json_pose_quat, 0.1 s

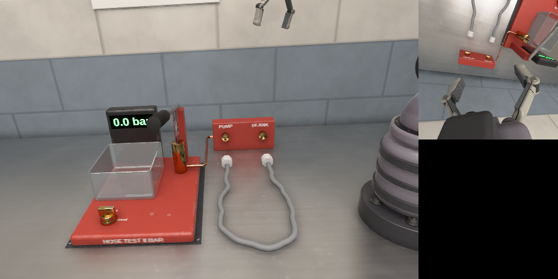R 353 36 399, 20 12 -97, 20 97 16, 79. Camera -89 667 461, 67 -62 -42, -70 -72 -5
{"arm": {"position": [0.353, 0.036, 0.399], "rotation": [0.092, 0.110, 0.987, 0.073], "gripper": 0.079}}

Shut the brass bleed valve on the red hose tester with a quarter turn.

{"arm": {"position": [0.366, 0.052, 0.397], "rotation": [0.095, 0.154, 0.980, 0.078], "gripper": 0.040}}
